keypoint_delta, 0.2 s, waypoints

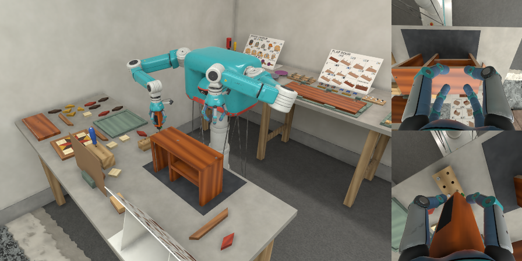R -238 820 1451, 1 100 -3, -47 -2 -88, 51, tips 0 -33 123, 31 0 123, 0 32 123, -31 0 122. L 74 617 1101, -1 100 -1, 100 1 -2, 42, tips 0 27 123, 27 0 123, 0 -28 123, -28 0 123. Base. Camera 967, -1 52 85, 100 2 0

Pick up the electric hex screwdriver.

R500502500502499505498500497t500498500i503500501m500503501r497500501 L500501500495500501504500501t500500499i500500500m500499500r500500500 B500500500
